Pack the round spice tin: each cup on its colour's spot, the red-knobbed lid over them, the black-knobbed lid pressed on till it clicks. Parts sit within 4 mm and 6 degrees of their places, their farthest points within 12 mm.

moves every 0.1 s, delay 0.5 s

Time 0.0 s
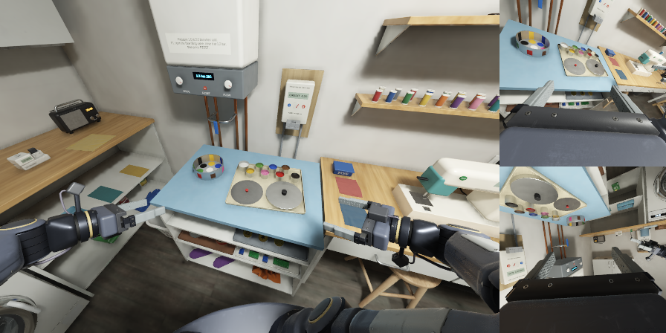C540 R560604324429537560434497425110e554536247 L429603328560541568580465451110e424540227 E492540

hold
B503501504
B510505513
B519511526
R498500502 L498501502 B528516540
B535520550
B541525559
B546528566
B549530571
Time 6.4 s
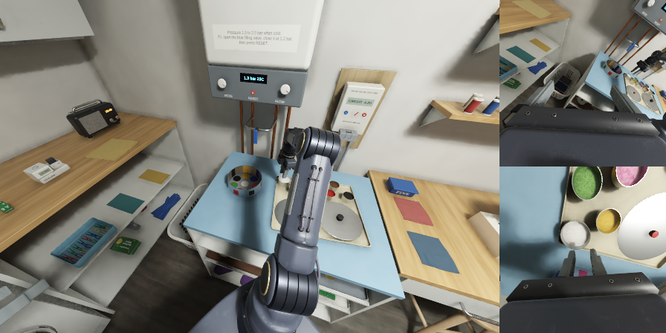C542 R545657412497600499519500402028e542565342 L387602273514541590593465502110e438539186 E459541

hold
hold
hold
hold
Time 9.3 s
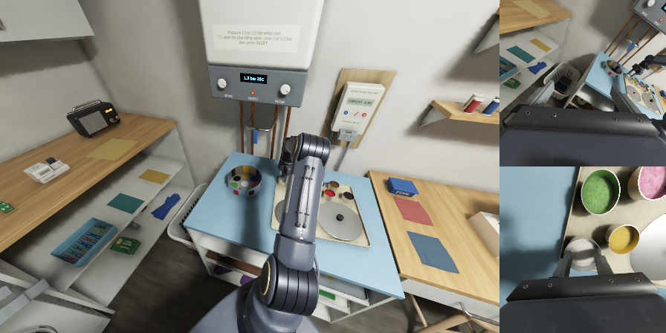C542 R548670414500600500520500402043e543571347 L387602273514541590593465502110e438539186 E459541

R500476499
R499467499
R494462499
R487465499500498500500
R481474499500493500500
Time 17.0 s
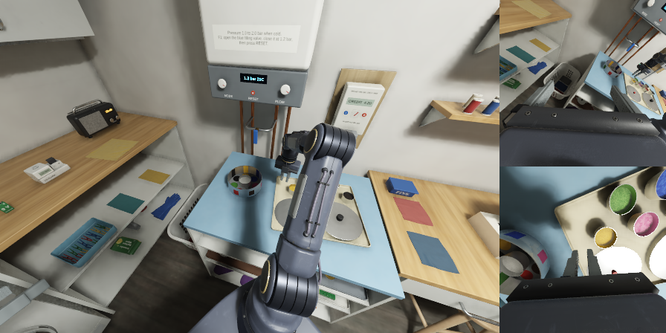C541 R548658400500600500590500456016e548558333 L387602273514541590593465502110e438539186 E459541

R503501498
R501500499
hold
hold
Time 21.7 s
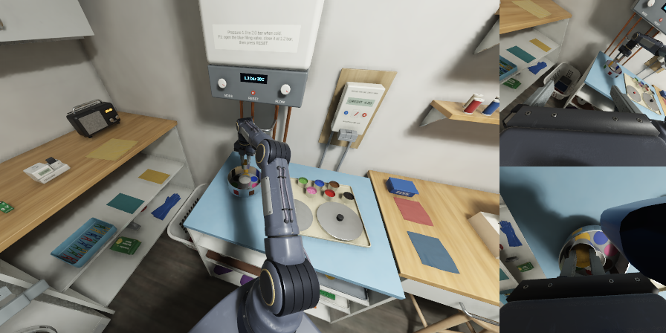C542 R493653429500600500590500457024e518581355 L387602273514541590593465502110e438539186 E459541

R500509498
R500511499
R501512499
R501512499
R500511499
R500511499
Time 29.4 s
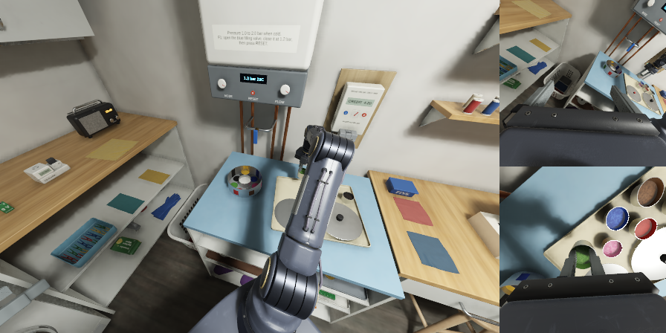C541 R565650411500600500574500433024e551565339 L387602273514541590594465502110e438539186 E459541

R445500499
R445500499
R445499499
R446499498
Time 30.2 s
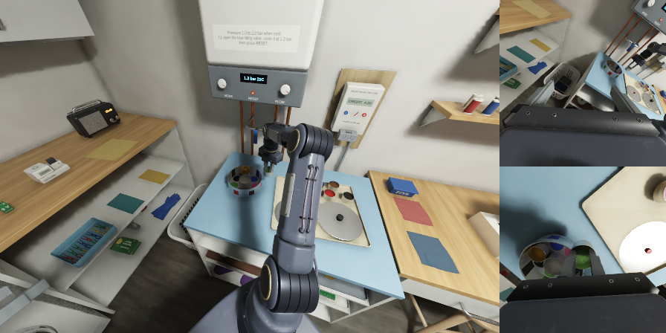C542 R518649410500600500574500433024e535561340 L387602273514541590593465502110e438539186 E459541

R459505498
R469506498e486510508
R479505499
R486503500
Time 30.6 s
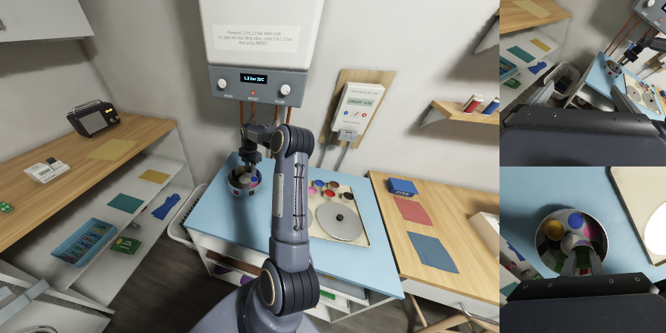C542 R494650410500600500574500433024e524563343 L387602273514541590593465502110e438539186 E459541

R492501499
R497500499
hold
R500499499
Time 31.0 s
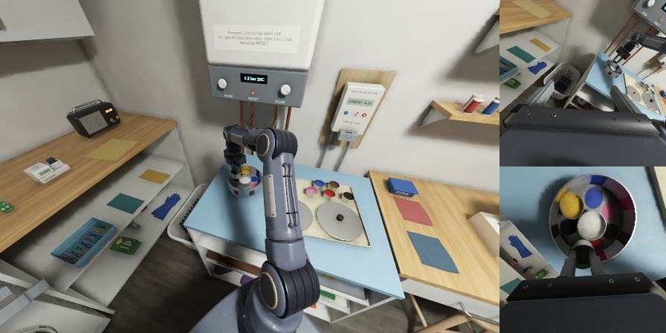C542 R479653410500600500574500433024e517567346 L387602273514541590593465502110e438539186 E459541

R500499499
hold
R501500499
R501503500
R502506501
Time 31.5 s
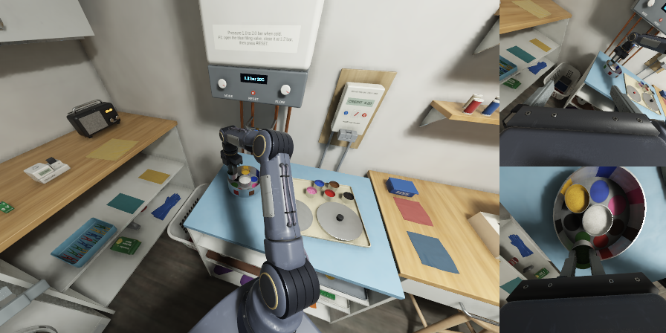C542 R477653410500600500574500433024e516568347 L387602273514541590593465502110e438539186 E459541

R502509500
R501510499
R500511499
R500511500
R500512500
R500511499
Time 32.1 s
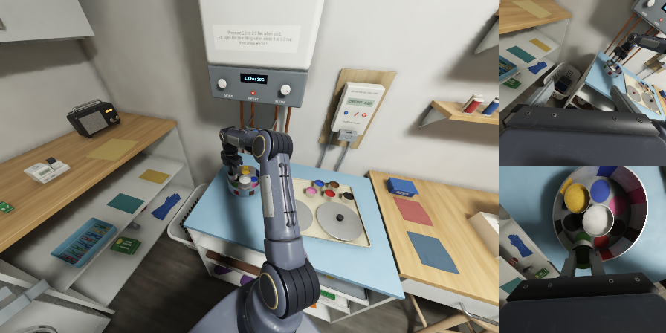C542 R477655410500600500574500433024e516569348 L387602273514541590593465502110e438539186 E459541

R501511499
R501511499
R500511499
R500510499
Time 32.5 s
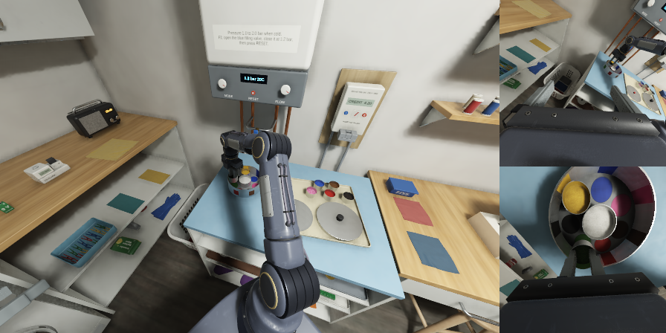C542 R477661410500600500574500433024e515571349 L387602273514541590593465502110e438539186 E459541

R500507499
R501504499
R501503499
R500502499
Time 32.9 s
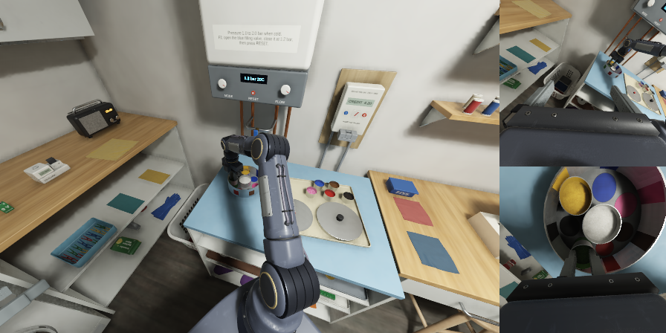C542 R477666410500600500574500433024e514573350 L387602273514541590593465502110e438539186 E459541

R500501499
R500501500500500500494
hold
hold
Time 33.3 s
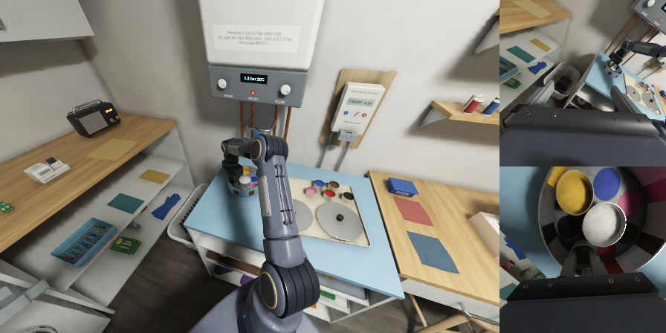C542 R477670410500600500574500433024e514574351 L387602273514541590593465502110e438539186 E459541

R501501499
hold
hold
hold
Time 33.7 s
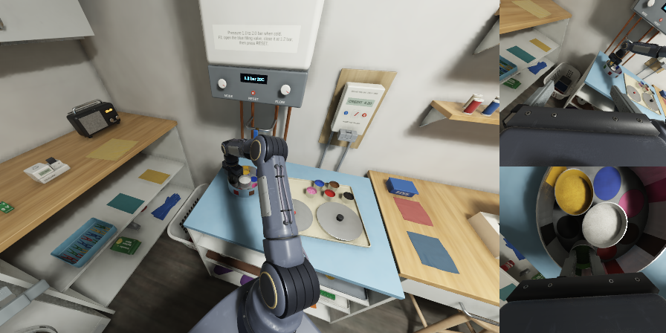C541 R477670410500600500574500433024e514575352 L387602273514541590593465502110e438539186 E459541

hold
hold
R500494500
R500487499
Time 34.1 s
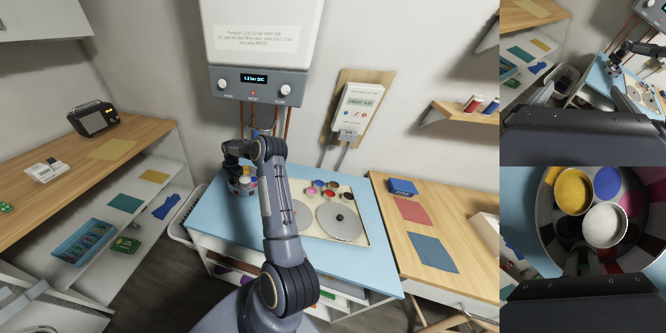C542 R477671410500600500574500433018e514575351 L387602273514541590593465502110e438539186 E459541

R500477499
R503470498
R512470498500501500500
R523476496500502500500
R536485493500504500500
R546492492500506500500
R550497491500507500500
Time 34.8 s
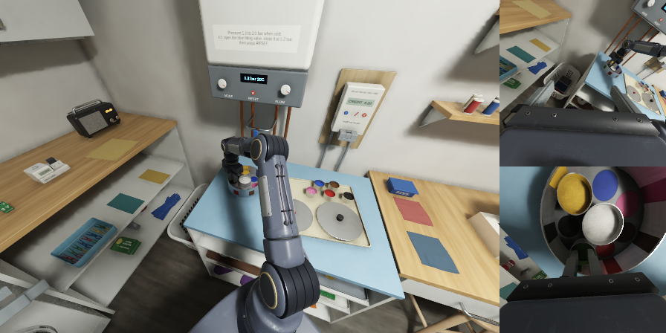C542 R477664410500600500574500433018e515571349 L387602273514541590593465502110e438539186 E459541

R552499491500507500500
R552499490500506500500e526491488
R553499490499506500497e526492488
R552499491500506500500
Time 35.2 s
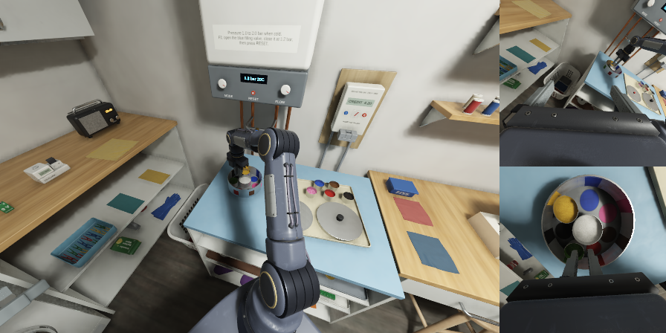C542 R489655408500600500571500429018e524563344 L387602273514541590593465502110e438539186 E459541

R551500491500506500500
R552500490500507500500
R551499490500507500500
R552499490500506499500
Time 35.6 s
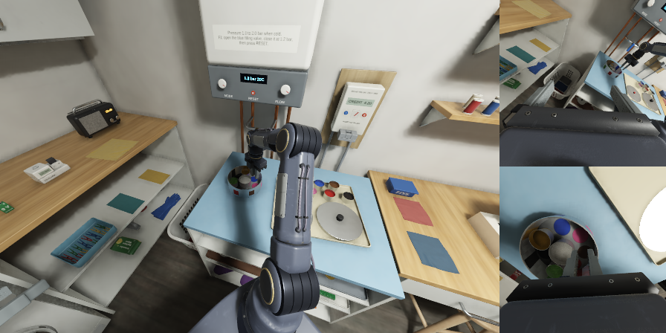C542 R512655405500600500563500423018e535558338 L387602273514541590593465502110e438539186 E459541

R552499490500506500500
R551501491500506500500
R552502491500507500500
R549506491500506500500
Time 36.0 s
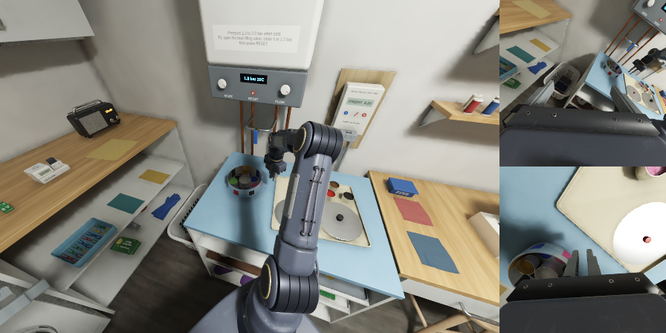C541 R535655401500600500555501417015e542556333 L387602273514541590593465502110e438539186 E459541

R546509491500506500500
R536511493500505499500
R526511495500504499500
R517509496500503500500
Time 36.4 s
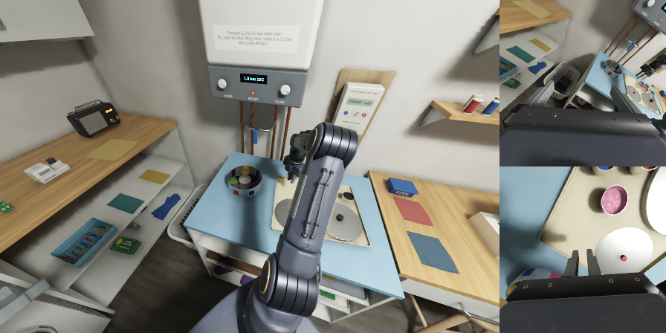C541 R557656397500600500547500412015e549556331 L387602273514541590593465502110e438539186 E459541

R513506497
R507503498
R503501498
hold
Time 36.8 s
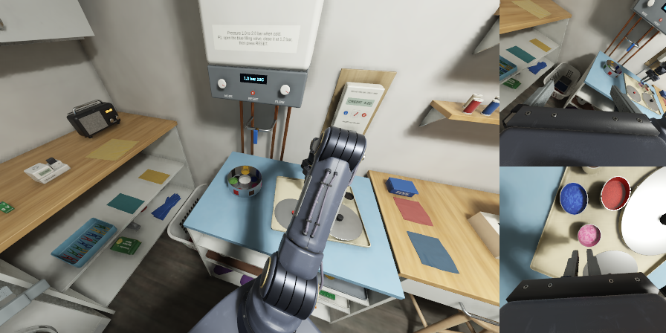C541 R575660394500600500540500408015e553560332 L387602273514541590594465502110e437539186 E459541

R500499499
hold
hold
hold
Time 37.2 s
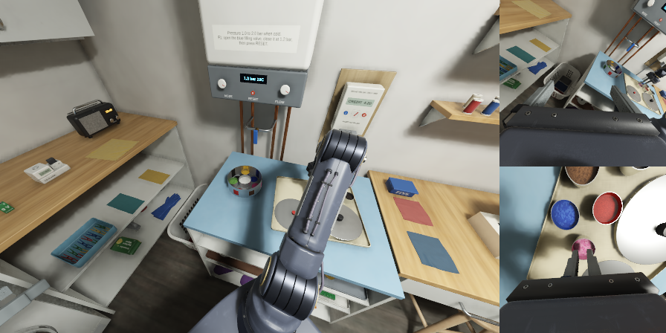C541 R580663394500600500538500407015e555561333 L387602273514541590594465502110e437539186 E459541

R499504499
R499509498
R499512498
R500514499
R500511499
R500507499500501500513
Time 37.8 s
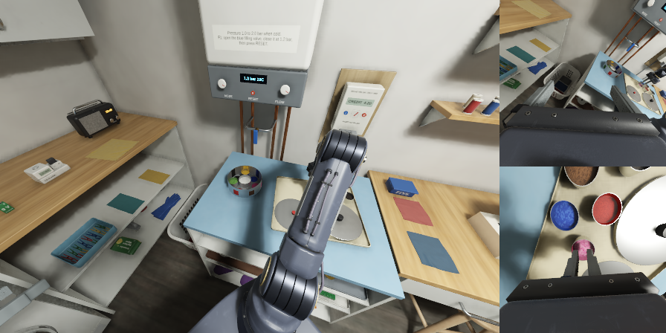C541 R580663394500600500538500407015e555562333 L387602273514541590593465502110e438539186 E459541

R500503499
hold
hold
hold
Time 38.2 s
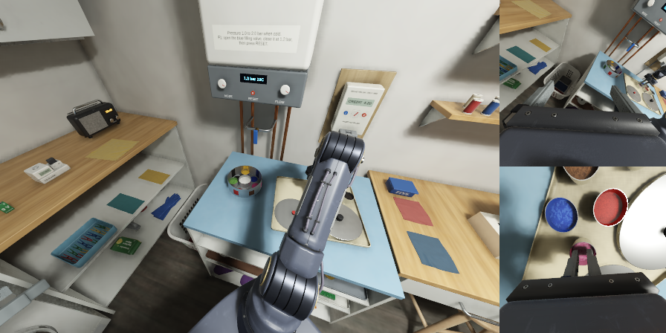C542 R580669393500600500538500407015e556564335 L387602273514541590594465502110e438539186 E459541

hold
hold
hold
hold
R500494499
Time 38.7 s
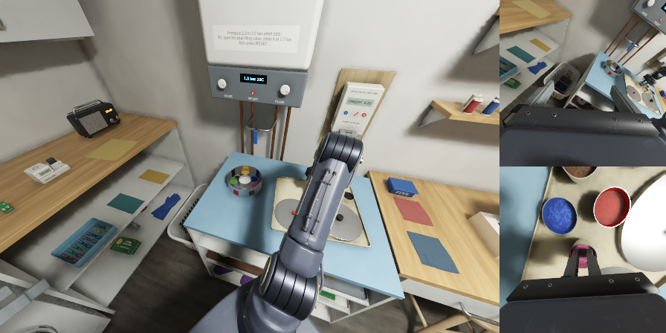C541 R580670393500600500537500407015e556564336 L387602273514541590593465502110e438539186 E459541

R500486499e501494493
R500473499e499489488
R499464500
R490462501
R480465503
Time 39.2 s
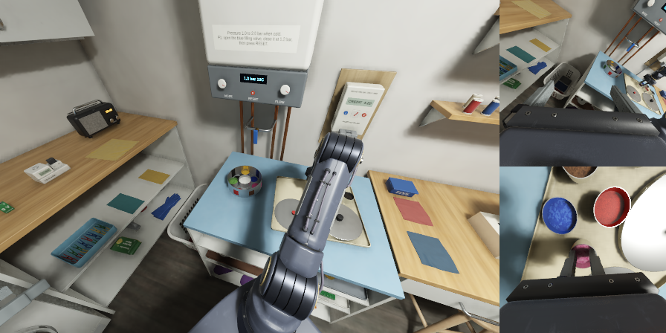C542 R580670393500600500537500407024e556564336 L387602273514541590594465502110e438539186 E459541

R467475506
R455486509
R449494511
R447498512
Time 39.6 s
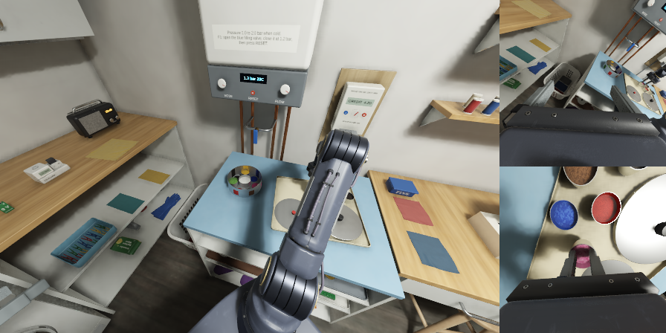C541 R579658394500600500537500407024e554558330 L387602273514541590594465502110e438539186 E459541

R447500511
R447500510
R446500510
R447500511
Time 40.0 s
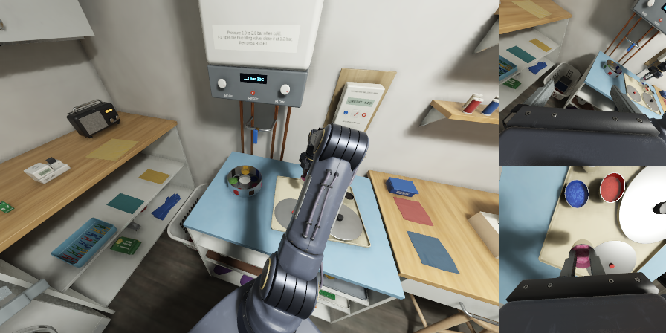C541 R563649397500600500537500407024e548555329 L387602273514541590594465502110e438539186 E459541

R448502511e484508514
R451504510e485509514
R459506508
R470506506
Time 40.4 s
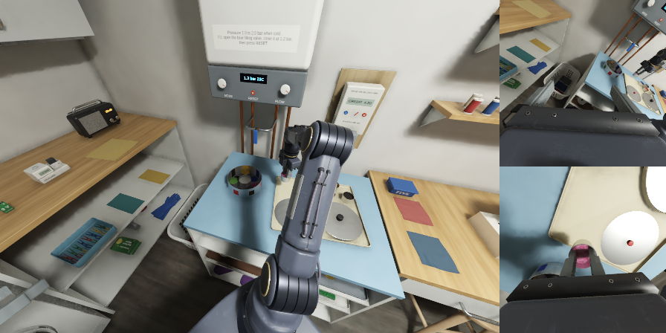C541 R539649402500600500537500407024e540555333 L387602273514541590594465502110e438539186 E459541

R479504504
R486502502
R492502501
R496500501
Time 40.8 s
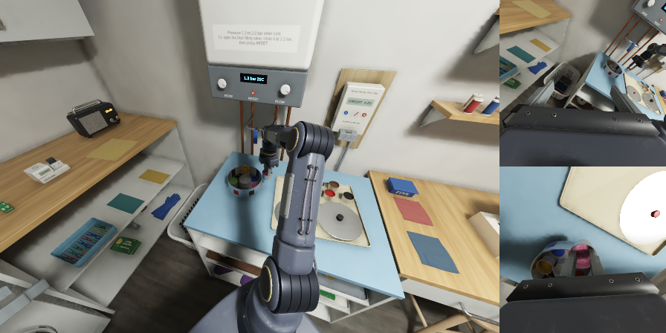C542 R517651407500600499537499407024e533559339 L387602273514541590593465502110e438539186 E459541

R499499500
hold
hold
hold
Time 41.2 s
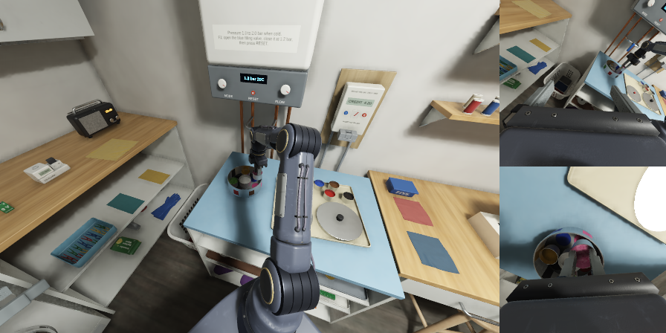C542 R508653409500600499537500407024e530561341 L387602273514541590593465502110e438539186 E459541

R500502498
R501506498501499500500
R501509499
R501511499
R500512499
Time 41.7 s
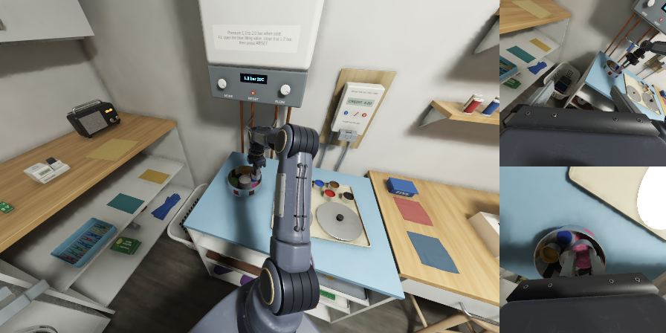C542 R508653409500600500537500407024e530561342 L387602273514541590593465502110e438539186 E459541

R500512499
R501511499
R501511499
R500511499
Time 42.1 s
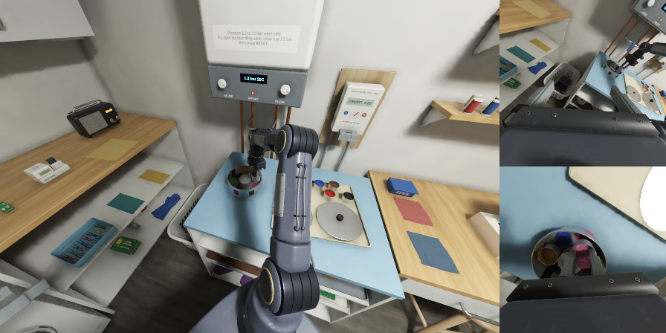C542 R508657409500600500538501407024e530562342 L387602273514541590593465502110e438539186 E459541

R500511499
R501510499
R501510499
R500508499
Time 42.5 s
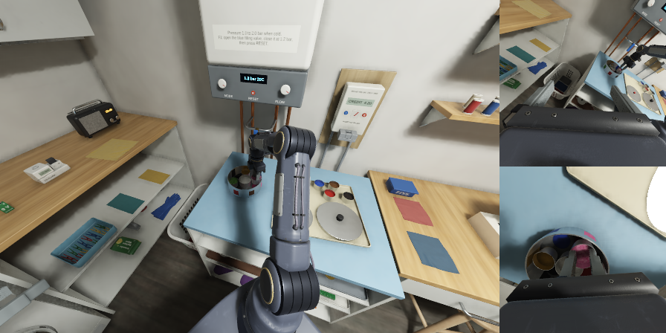C542 R508663409500600500538500407024e529564344 L387602273514541590593465502110e438539186 E459541

R500504499
R500502499
R500502499
hold
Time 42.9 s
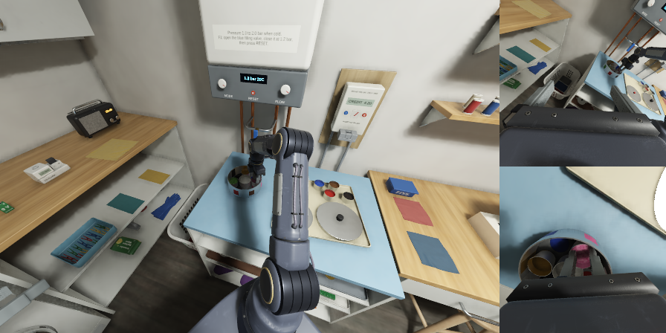C542 R508668409500600500538500407024e529567346 L387602273514541590593465502110e438539186 E459541

R500500499500500500494
R500501499
hold
hold
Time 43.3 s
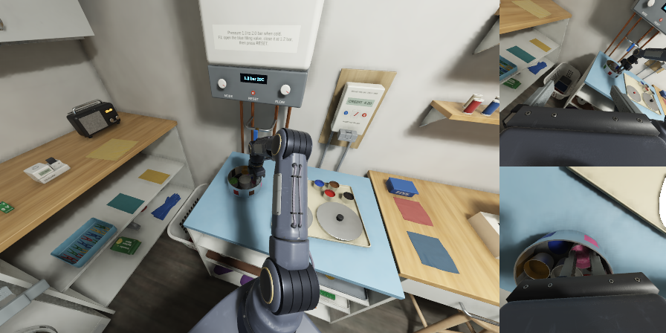C542 R508670409500600500538501407024e528567347 L387602273514541590593465502110e438539186 E459541

hold
hold
R501493499
R501486499
R501476500
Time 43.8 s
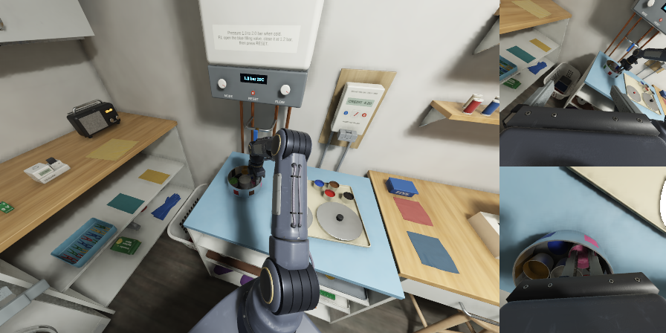C542 R508670409500600500538500407018e528568347 L387602273514541590593465502110e438539186 E459541

R503469500
R513471498500497500500
R525477498500493500500
R540486498500489500500
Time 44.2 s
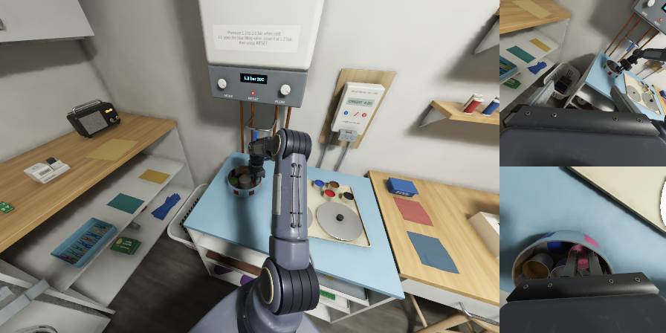C542 R508669409500600500538500407018e529566346 L387602273514541590593465502110e438539186 E459541

R550493498500485500497
R554497497499484500500e526501494
R555499497500484499500
R555500498500484499500
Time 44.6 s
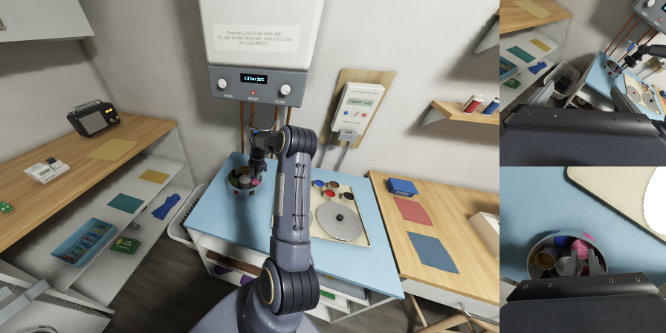C541 R512657409500600501541501409018e532561341 L387602273514541590593465502110e438539186 E459541

R555499498500484500500
R554499497500484500500
R555499497500484500500
R554501497500485500500
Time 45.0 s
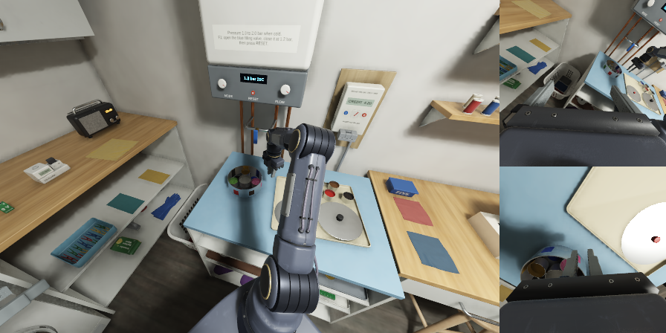C542 R533654408500600500560500420018e542561338 L387602273514541590593465502110e438539186 E459541

R555502497500484500500
R551505497500484500500
R549509498501485499500
R540512498501487499500
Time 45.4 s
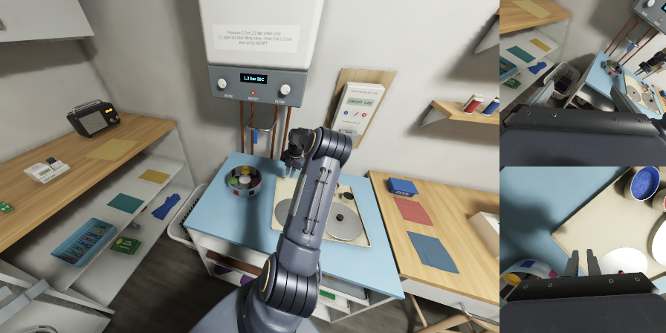C542 R557655407500600500577500437015e551563337 L387602273514541590593465502110e438539186 E459541

R529511498500489500497
R519508498500493500500
R513506499501496499500
R508504499
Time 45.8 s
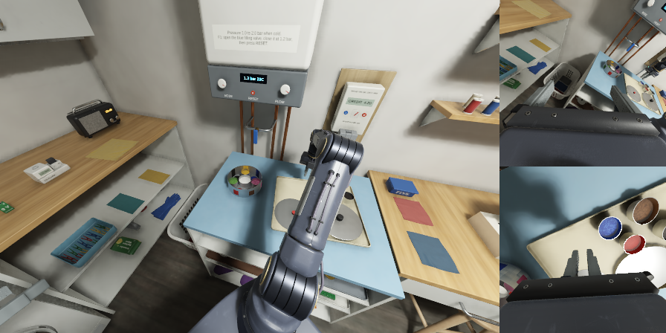C541 R581657407500600500590500457015e560570338 L387602273514541590593465502110e438539186 E459541

R504501499
R501499499500500500500
hold
R499499499
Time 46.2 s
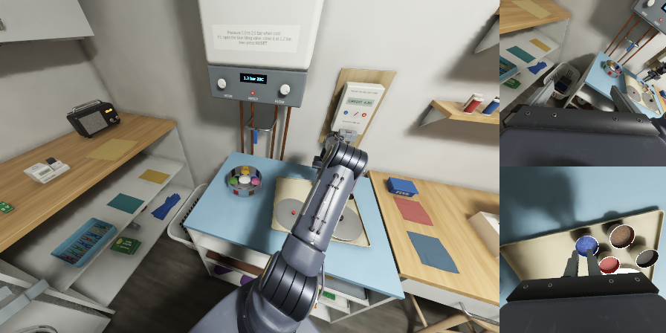C542 R592661407500600500595500470012e565575339 L387602273514541590594465502110e438539186 E459541

hold
hold
hold
R498504499
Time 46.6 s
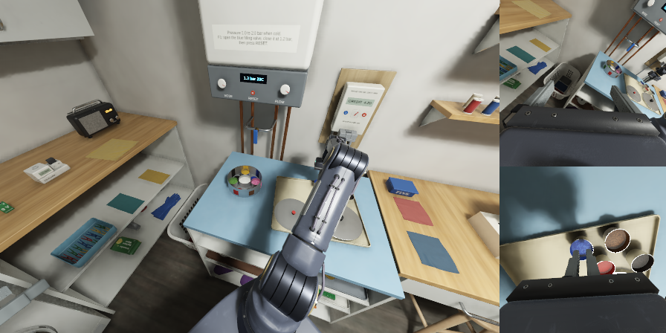C542 R594662407500600500596500471012e565576339 L387602273514541590594465502110e438539186 E459541

R497509499
R498512499
R499514499
R500511499
R500506498500500500516
R500503498
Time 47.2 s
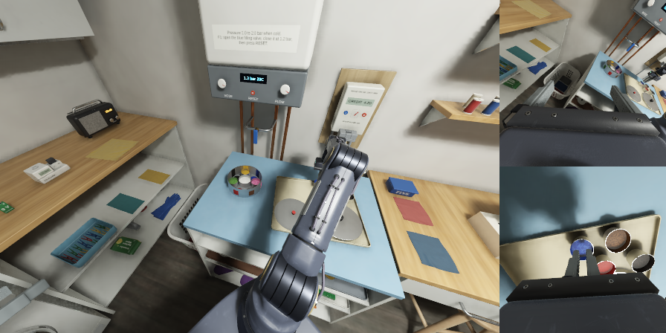C541 R594664407500600500596500471012e565576340 L387602273514541590594465502110e438539186 E459541

R500501499
hold
hold
hold
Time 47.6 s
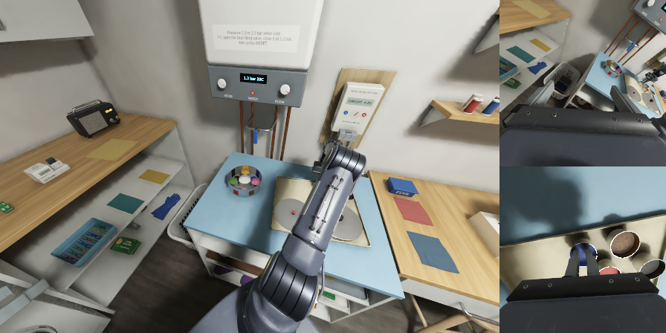C542 R593669407500600500596500471012e565578341 L387602273514541590594465502110e438539186 E459541

hold
hold
R500494499
R500487499
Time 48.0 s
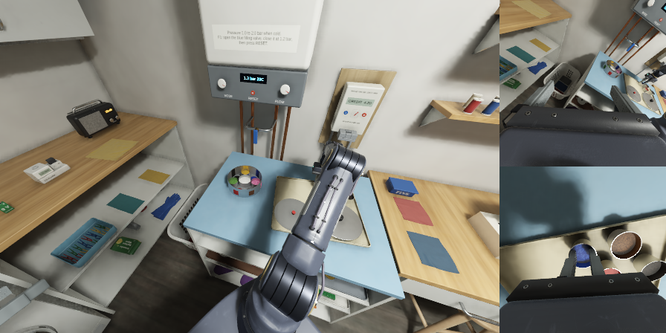C541 R593670406500600500596500471024e566579341 L387602273514541590594465502110e438539186 E459541

R499476499
R498467499e499488492
R493462501
R486464502
R472473504
R461483506
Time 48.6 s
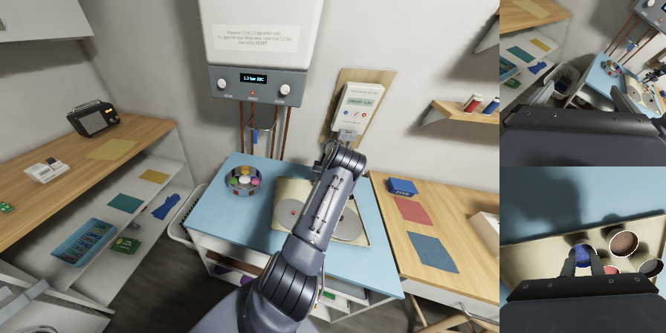C542 R593665406500600500596500471024e565576340 L387602273514541590594465502110e438539186 E459541

R453491508
R450497508
R449499508
R448499508
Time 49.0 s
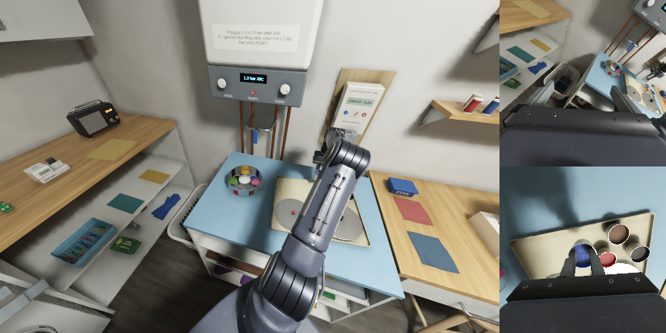C541 R587650408500600500596500471024e561569337 L387602273514541590594465502110e438539186 E459541

R450499508
R448499509
R450500508
R450500508
